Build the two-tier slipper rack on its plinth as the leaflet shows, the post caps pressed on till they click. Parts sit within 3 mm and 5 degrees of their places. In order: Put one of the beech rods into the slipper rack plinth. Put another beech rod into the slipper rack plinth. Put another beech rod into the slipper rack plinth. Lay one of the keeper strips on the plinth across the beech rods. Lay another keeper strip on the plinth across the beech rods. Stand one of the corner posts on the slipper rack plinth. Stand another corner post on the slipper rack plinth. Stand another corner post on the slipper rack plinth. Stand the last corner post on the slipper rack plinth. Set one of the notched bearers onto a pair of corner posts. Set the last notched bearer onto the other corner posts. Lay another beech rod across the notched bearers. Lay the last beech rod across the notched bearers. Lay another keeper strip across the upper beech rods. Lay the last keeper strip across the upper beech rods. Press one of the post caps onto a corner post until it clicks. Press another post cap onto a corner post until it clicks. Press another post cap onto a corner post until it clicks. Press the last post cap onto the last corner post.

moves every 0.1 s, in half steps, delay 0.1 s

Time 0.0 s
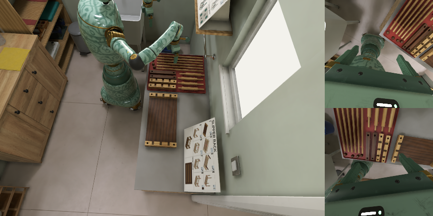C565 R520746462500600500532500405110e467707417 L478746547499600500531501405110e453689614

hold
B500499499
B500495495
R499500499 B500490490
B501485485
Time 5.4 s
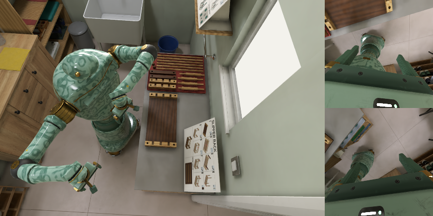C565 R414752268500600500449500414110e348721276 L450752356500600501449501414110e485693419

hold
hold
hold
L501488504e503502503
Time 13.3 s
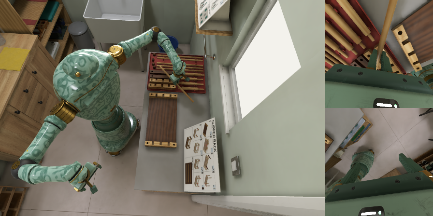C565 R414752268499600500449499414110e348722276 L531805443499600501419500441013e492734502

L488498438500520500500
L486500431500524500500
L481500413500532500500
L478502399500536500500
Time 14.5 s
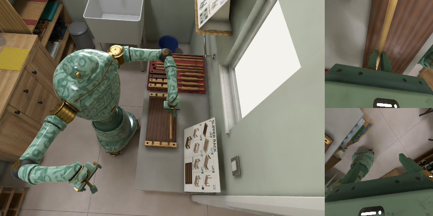C565 R414752268499600500449499414110e348722276 L520807384499600502400499504013e509736455

L492518468e497506469
L495532476499502499500
L497534486
L500522494
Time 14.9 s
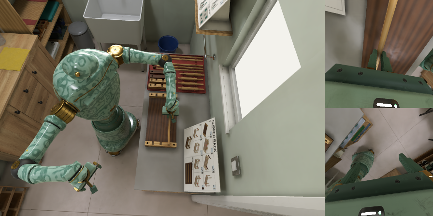C565 R414752268500600500449499414110e348721276 L519811378500600501400500506013e508738446

L501510501
hold
hold
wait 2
L499500504
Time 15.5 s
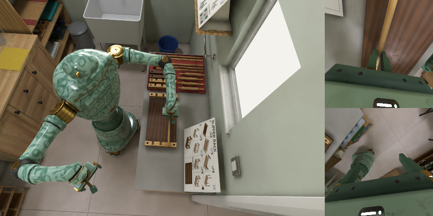C565 R414752268500600500449500414110e348721276 L519814377500600501400500506013e508740445

L499504507501498501500
L500508506504498501500
L499510501506500500500
L499508496
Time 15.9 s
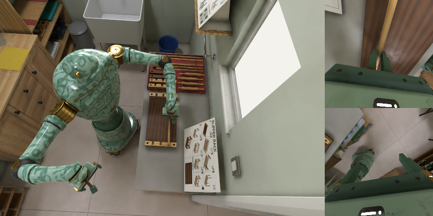C565 R414752268500600500449499414110e348721276 L519815378499600502400499505013e508740445

L498504493
L499502496
hold
L499504499
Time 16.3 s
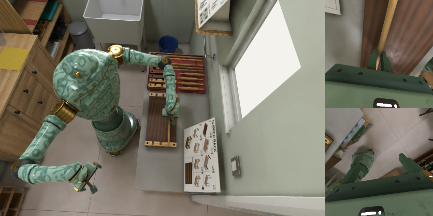C565 R415752269500600500449499414110e348721276 L519817377500600504400500506013e507741443

L499510499497500500500
L499512499
L499512499497500500500
L497508500497500500500
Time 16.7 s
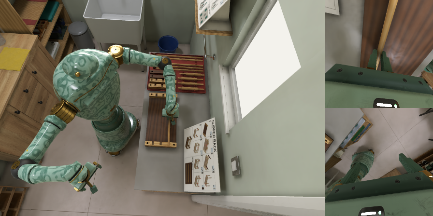C565 R415752268500600500449499414110e348721276 L519819377500600502400500506013e507742444

L497506500
hold
hold
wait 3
L497502500499500501510
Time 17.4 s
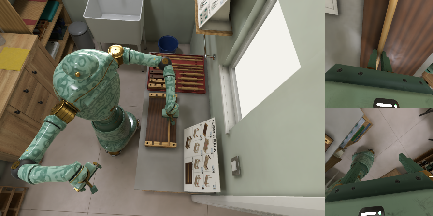C565 R414752268500600500449500414110e348721276 L519820377500600502400500506013e507743444

L497502500499500501509
L499500499497500500500
L500498500
hold
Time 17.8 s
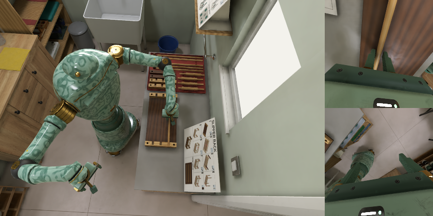C565 R414752268500600500449500414110e348722276 L519820377500600501400500506022e507743444

hold
hold
L500478500
L499458501
L499452501
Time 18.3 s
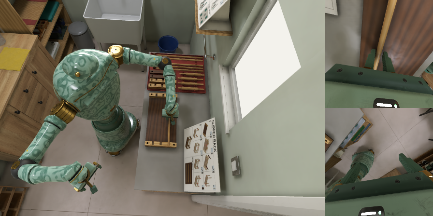C565 R415752268499600500449500414110e348722276 L519819377500600501400500506022e508742445

L500458506500498500500
L503464523499492501500
L509466545497484500500
L514474575493474499500
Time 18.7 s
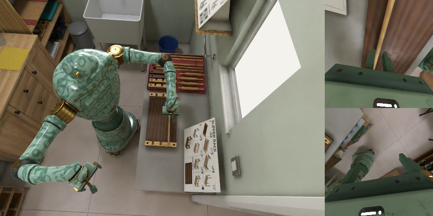C565 R414752268500600500449500414110e348721276 L519810379500600500400500503022e508737448

L517482597493468499500
L522488607493464499500
L522488607490464499500
L519490607490464499500
